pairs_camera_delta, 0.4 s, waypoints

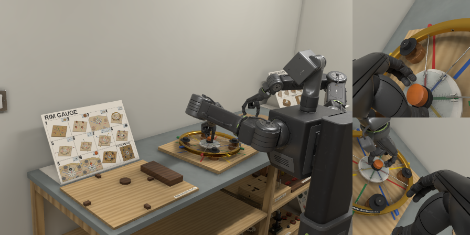R 378 -17 1953, -6 95 30, -84 -21 50, 50, tips 13 8 105, 20 70 106, 5 71 105, -9 34 55, -18 33 50. L 175 105 1997, -4 95 32, 27 32 -91, 43, tips 13 -11 104, 19 -67 105, 5 -67 105, -8 -34 51, -18 -33 47. Base. Camera 787, 7 -95 -31

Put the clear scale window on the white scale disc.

R: position x=+0 y=+0 z=+0 grip=-1 thumb thumb_x=+0 thumb_y=-1 thumb_z=+0 index index_x=+0 index_y=+0 index_z=+0 middle middle_x=+0 middle_y=-1 middle_z=+0 ring ring_x=+0 ring_y=+0 ring_z=+0 little little_x=+1 little_y=+0 little_z=+1 | L: position x=+2 y=-22 z=-14 grip=+1 thumb thumb_x=+0 thumb_y=+0 thumb_z=+0 index index_x=+0 index_y=+0 index_z=+0 middle middle_x=+0 middle_y=+0 middle_z=+0 ring ring_x=+0 ring_y=+0 ring_z=+3 little little_x=+1 little_y=+0 little_z=+2 | base forward=+0 left=+0 turn_left=+0.0
